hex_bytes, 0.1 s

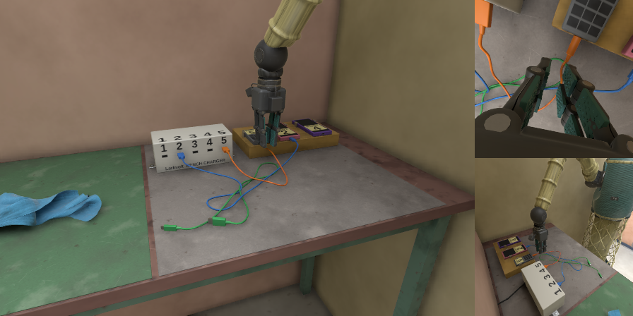R 79 306 802, -3 100 -1, 92 3 39, 20. Camera 394, -1 42 91, 100 1 0

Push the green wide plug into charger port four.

71B7387F88417EC6FDA47
